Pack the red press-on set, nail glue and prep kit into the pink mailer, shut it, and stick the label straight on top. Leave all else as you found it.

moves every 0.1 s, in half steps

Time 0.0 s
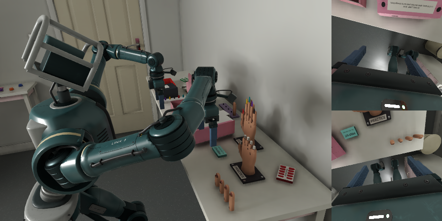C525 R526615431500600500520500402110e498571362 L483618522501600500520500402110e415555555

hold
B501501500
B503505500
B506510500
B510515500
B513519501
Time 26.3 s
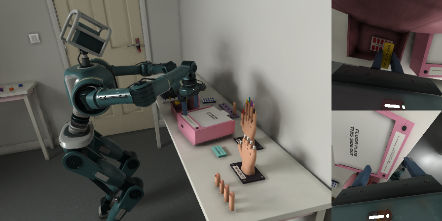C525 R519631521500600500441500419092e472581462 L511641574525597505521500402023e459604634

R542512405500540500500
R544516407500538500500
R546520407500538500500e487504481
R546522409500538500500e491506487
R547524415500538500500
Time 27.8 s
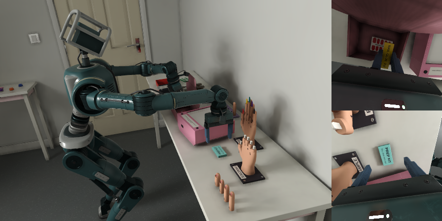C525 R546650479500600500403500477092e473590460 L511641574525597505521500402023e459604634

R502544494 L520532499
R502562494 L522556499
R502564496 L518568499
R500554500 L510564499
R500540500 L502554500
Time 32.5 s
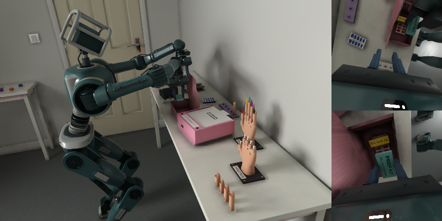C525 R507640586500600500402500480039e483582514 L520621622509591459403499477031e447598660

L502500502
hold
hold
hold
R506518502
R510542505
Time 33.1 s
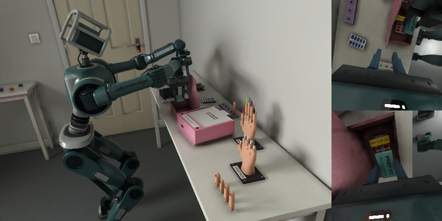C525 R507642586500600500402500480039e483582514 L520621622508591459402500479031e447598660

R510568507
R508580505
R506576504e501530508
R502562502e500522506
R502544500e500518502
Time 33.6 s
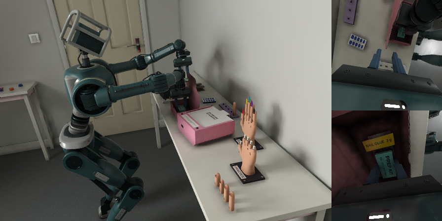C525 R508660587500600500402500480039e484591517 L520621622508591459402500479031e448599660

R500532500e500516500
R500518500e500510500
Re500504498
hold
hold
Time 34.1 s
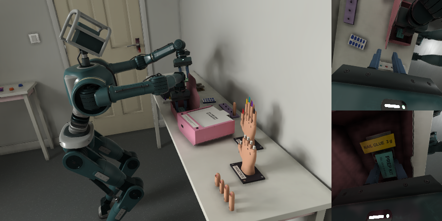C525 R509663587500600500402500480039e484593517 L520621622508591459402500479031e447598660

R500500500
hold
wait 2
R500500500500500500510
R500500500500500500508
hold
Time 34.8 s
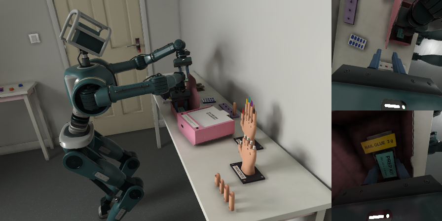C525 R509662587500600500402500480047e484592517 L520621622508591459402500479031e447598660

hold
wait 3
R500486500
R500466500
R500434498
R498410494
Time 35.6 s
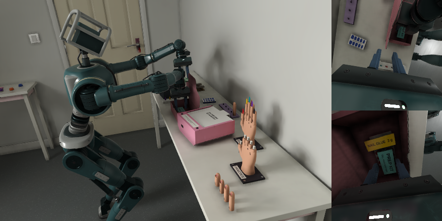C525 R509658587500600500402500480047e484589516 L520621622508591459402500479031e447598660

R492400474504500500500
R487404451506500502500
R497412430510500503500
R509418423512500503500
R529426420516500505500
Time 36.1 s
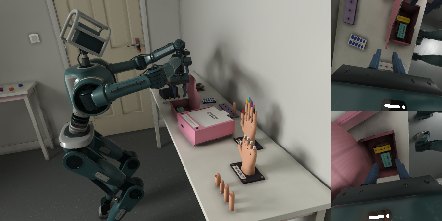C525 R508632574499600507402500480047e483578499 L520621622508591459402500479031e447598660

R543432423520500505500
R559444424522500505500
R569454427524500504500
R576478437528500506500
R577504451530500506500
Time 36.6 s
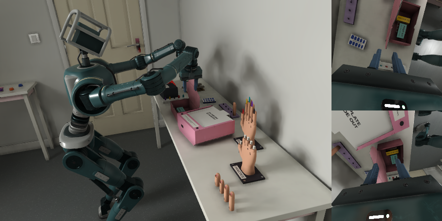C525 R524618555494596528402500480047e481579482 L520621622508591459402500479031e447598660

R566520466524500504500
R549520479518500503500
R525512490510500501500
hold
hold
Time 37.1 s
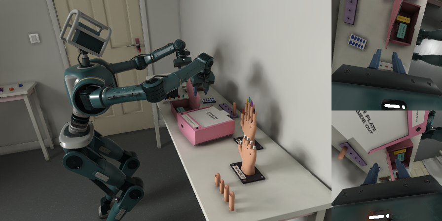C525 R535622550491591542402500480047e482585481 L520621622508591459402500479031e447598660

R500500500
R500502500500500500473 L500502498500500500489
R498514504 L503512490500502500500
R495528512500498500500 L507524480
R495542518e504510506 L508538473
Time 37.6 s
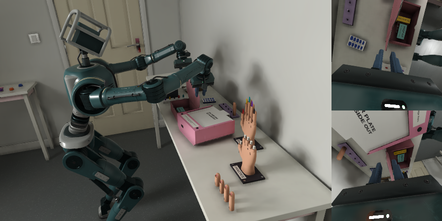C525 R534624551492591541402500480024e482587480 L521623620508591459402500480020e448599659

R495548522 L506546474
R495544520 L505546480
R497536516 L503536484
R499520510 L501522490
hold
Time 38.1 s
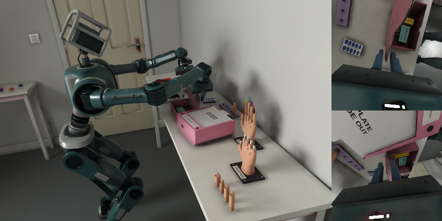C525 R533634555491591541402500479020e483590482 L522633615508591459402500480020e449605657

L500502500
hold
R500500500500500500480 L500500500500500500480
hold
hold
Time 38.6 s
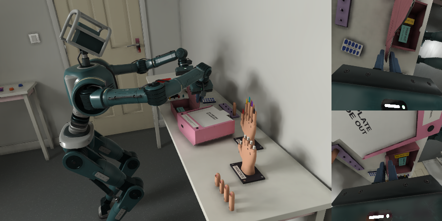C525 R533634556491591541402500479005e483590482 L522633615508591459402500480011e449605657

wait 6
L500500500
hold
hold
R498500498500506500500 L498500498500494500500
R494500498500516500500 L494500498500484500500
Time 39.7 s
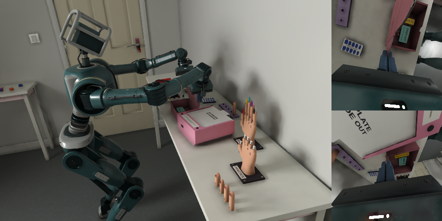C525 R533634555492591541402500481001e482590482 L522633615509591459402500479001e448605658

R492500499500526500500 L490500497500474500500
R490500499500534500500 L490500497500466500500
R488500501500538500500 L488500495500462500500
R486500501500540500500 L488500495500460500500
R486500501500540500500 L488500493500460500500e483498521
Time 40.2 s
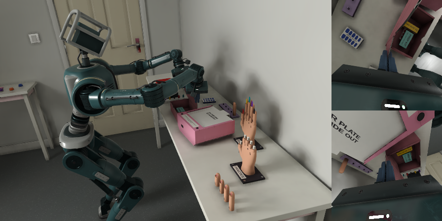C525 R530634555503591542400500507001e480588474 L520633614520591463411500454001e443608663

R486500503500540500500 L489500491500460500500
R486500505500540500500 L487500491500460500500
R486502505500542500500 L487500491498460500500
R486502507500542498500 L489500489500460498500
R484502505502540496500 L489500487500460496500
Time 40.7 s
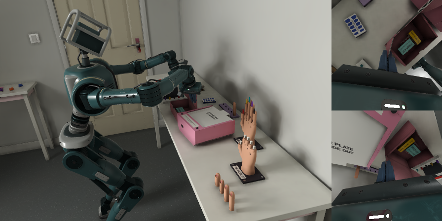C525 R527634556520590538411501546001e478585470 L516633611533590474436501423001e440608667

R484502507502540494500 L489502487500460494500
R484504507502540494500 L489502487499460492500
R487504509504540494500 L489504487497460492500
R487504509504538494500e501480510 L489504485497462492500
R487504509503538492500e503482516 L491504485497462490500
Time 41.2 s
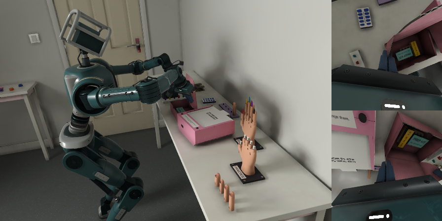C525 R523635558538587530433504574001e477581470 L514634608547588488468504405001e440609667

R487504511505540492500 L493504484497462490500
R487506513506540494500 L493504484495462490500
R489506513508538493500 L493504484495462490500
R489508513507536490500 L493506484495464486500
R487510511509536485500 L493508484495466482500
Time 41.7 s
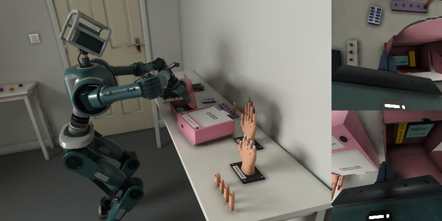C525 R519636561554582519463503593001e479580476 L512635604557582504503503400001e443612663

R485512511511532481500 L491510485495468478500e507514486
R487514509513528477500 L489512485496472474500
R486520505512520471500 L487518487498480468500
R486524501510514465500 L485522491502488464500
R486526501508506463500 L486524495504496462500
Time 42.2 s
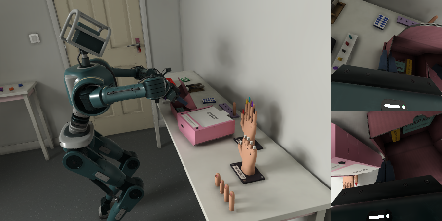C525 R516640562575565514485497599001e482584482 L509638601574565518526498403001e443618660

R488526499506502462500e510532525 L488524497506500462500
R490528499504500464500e510524529 L490524497506502464500
R490526499504498466500e509492546 L490524497506504468500
R492520503502498474500e506454568 L492520497504504476500
R496512500499498482500e499434576 L494514496503504484500
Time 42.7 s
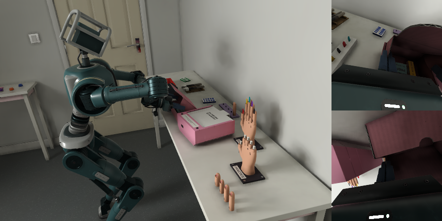C525 R513645562591538517484495599001e484585492 L506644601590537522525496403001e438625662

R502506500e495450552
R502504500498500498500e497478522 L498504496500502500500
R502502500 L498502496500502502500
hold
L500500500500500500500
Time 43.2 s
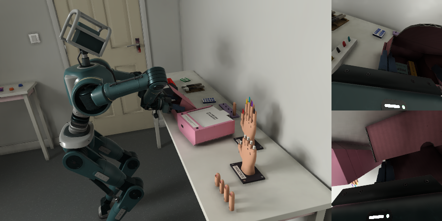C525 R512646562592534518483495598001e483578499 L506645601592534522525496403001e438626662

hold
hold
hold
L500500500500502500540
L500500500500502500540
L500500500500500500540
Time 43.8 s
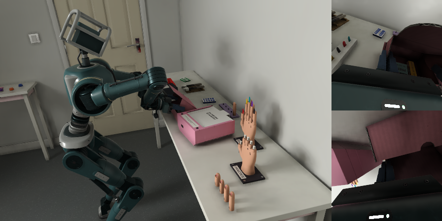C525 R512646562592534518483496598001e483578499 L506645601592534522525496403010e438626662

L500500500500500500534
hold
hold
hold
hold
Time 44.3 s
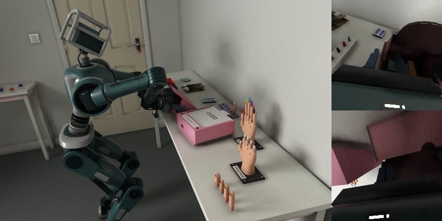C525 R513646562592534517483496598001e483578499 L506645601592534522524496403044e438626662

hold
L486496495500502502500
L465490488
L449482493498500506500
L444478504497500514500e497490510
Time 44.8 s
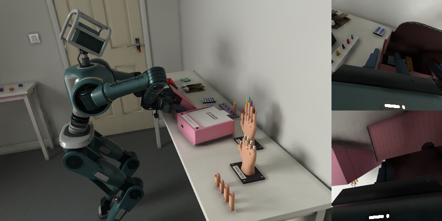C525 R513646562592534517483496598001e483578499 L498642600591537521524496403044e438627662

L457480521500502524500e492474525
L478484533504506532500
L490482535512512531500
L494478528520518525500
L493476522526522522500
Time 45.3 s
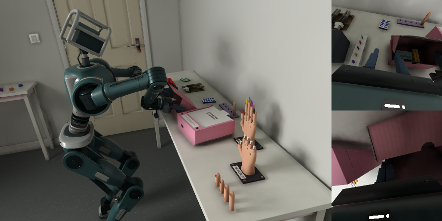C525 R513646562592534517483496598001e483578499 L493637607581556517513511401044e434618670

L495476520527524520500
L497476520525524520500
L497474518525522520500
L501472516525522520500
L505472514525524520500
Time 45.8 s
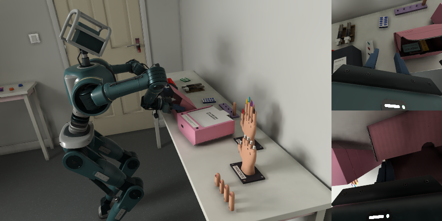C525 R513646562592534517483496598001e483578499 L492630611573567515488533406044e433608674

L511470509523526521500
L516468505523526521500
L522464501521526519500
L526464498521526519500
L532462492521528519500
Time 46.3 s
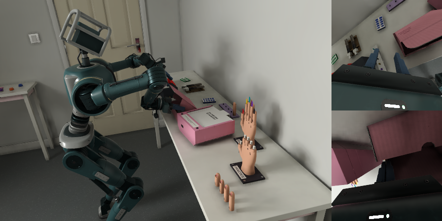C525 R513646562592534517483496598001e483578499 L497621612563577513460546421044e435598673

L537460486521530519500
L537464478519530519500
L532468474517530519500e530462466
L528476466517530519500
L525480458517532517500
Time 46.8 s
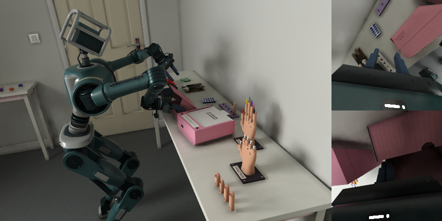C525 R513646562592534517483496598001e483578499 L506613605552585510433548443044e443589664

L521490449517532517500
L516496443515532517500
L512500437513532517500
L510504433513532517500
L500512438511530515500
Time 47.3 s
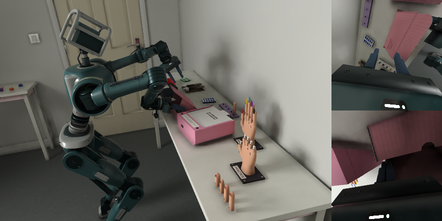C525 R513646562592534517483496598001e483578499 L509612589540591508413541472044e453584650

L489522447509524513500
L476532465507514508500
L467540480
L471548492
L486554497498500500500
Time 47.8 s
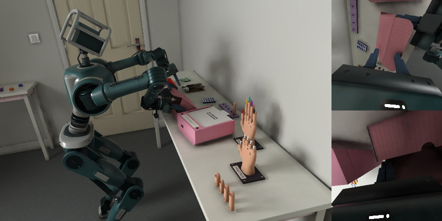C525 R512646562592534517483496598001e483578499 L503621582537593508409538481044e455587645

L502554500
L514548503e498516506
R500500500 L514530505e498506504
Le500502500
hold
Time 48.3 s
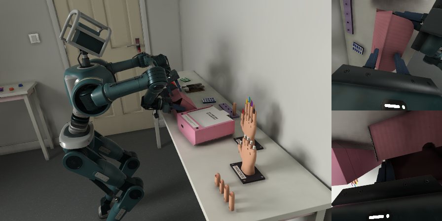C525 R513646562592534517484497599001e483578499 L505629583536593507409537481044e455591646

hold
R498500500502498500517
hold
hold
R500500500500500500500
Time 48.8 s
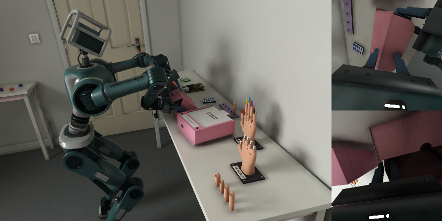C525 R513646562592534518483496598018e483578499 L505629583536593508409537481044e455592646

hold
R486494497500502500500
R468488494500504500500
R455482485498504506500e496484500
R454480475497504514500
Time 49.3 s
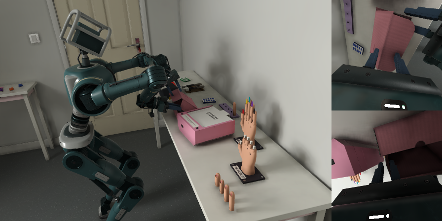C525 R506643559592537515485497599018e483577499 L505629583536593508409537481044e455591646

R471472462493502522500
R495468454490496531500
R509448455484488529500
R514426461479480523500e433424394
R516426475479474517500e432434410
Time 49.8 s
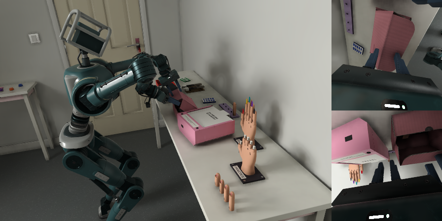C525 R506630549580558516476506597018e473563478 L505629583536593508409537481044e455591646

R523442486481470515500e443462428
R528464502483468515500e469498448
R533478514483468513500e486506469
R535492520483466513500e495502490
R538498524485466511500e498494504
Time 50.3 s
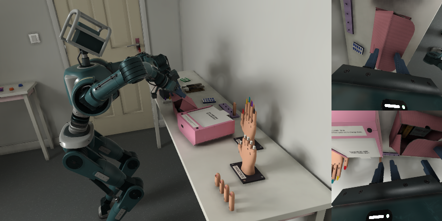C525 R513623551565571528448515584018e465559466 L505629583536593508409537481044e455591646

R538504528487466511500
R538506532485466511500
R538510534485464513500
R538512534487464513500
R538516534487464511500
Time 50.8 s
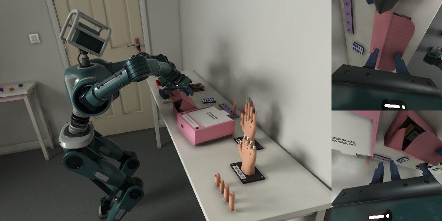C525 R523625560547581536423517562018e469559472 L505629583536593508409537481044e455591646

R538518534487464511500
R536520536487464511500
R536520536487466511500
R536522536487464511500
R536522534489464511500
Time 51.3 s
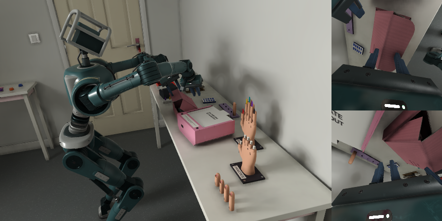C525 R533631569526589538406514533018e478568484 L505629583536593508409537481044e455591646

R534524532489464511500
R532526534489464511500
R530534534489464511500
R526540532491464511500
R512558529495464510500
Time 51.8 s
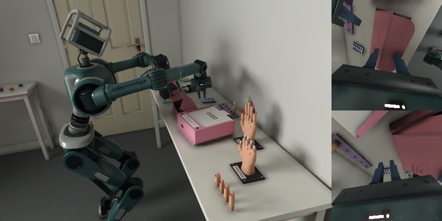C525 R540638577507594535400506503018e484581503 L505629583536593508409537481044e455591646

R498576528497464508500
R485576541498472506500
R476558558500484504500
R471534554500494502500
R474518536500498500500
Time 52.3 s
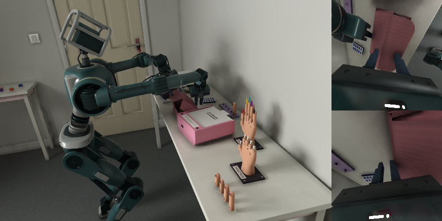C525 R534654589494594534402500483018e484593519 L505629583536593508409537481044e455591646

R485508515
R494502504
hold
hold
L512508503500502500500
L524516506500504500500
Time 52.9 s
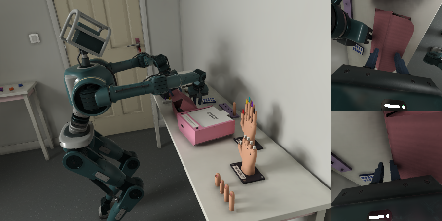C525 R533654590494594534402500483018e484593519 L506630583536593507409537481044e455592646

L531524508500504498500
L526528506502504498500
L516532505
L504534502500500502500
L494536500498500504500
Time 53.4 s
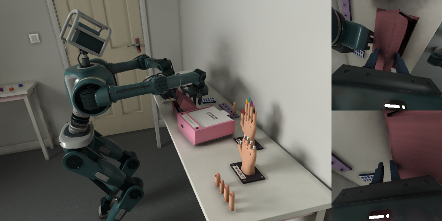C525 R533654590494594534402500483018e484593519 L511637584536593507408537484044e455595646

L490538499498500506500
L488536499499500508500
L488534497499500510500
L492522499
hold
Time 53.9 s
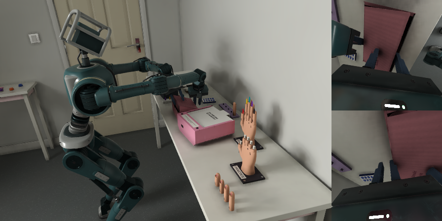C525 R533654590494594534402500483018e484593519 L508644584531595506406531483045e455600646

hold
hold
L490506497498500506522
L480510495499500512500
L478512495497500520500
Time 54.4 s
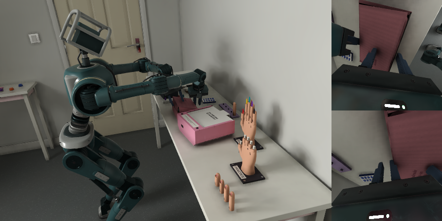C525 R533655590494594534402500483018e484593519 L505646583526597505405526483060e455600646

R500500500 L484510497496500526500
L490516499494500530500
L492520499494500530500
L494520498496500524500
L496516498497500516500
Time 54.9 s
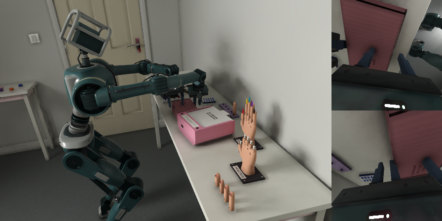C525 R533655590494594534402500483018e484593519 L503650583502600500402502482067e456603643

L498510500499500508500
L498508500500500504500
hold
hold
R512490493 L498490500
R523478484 L496472502
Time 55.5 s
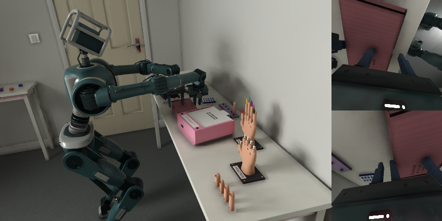C525 R534654590494594534402500482018e484593519 L503649583500600500402500482067e457603642

R528458466496504500500 L481452513501500492500
R523446448490506501500 L460448527503502482500
R515438429480512499500 L439460542502502472500e461478583
R505440420474514500500 L427474551502502468500
R499446418472516498500 L425482553504502468500
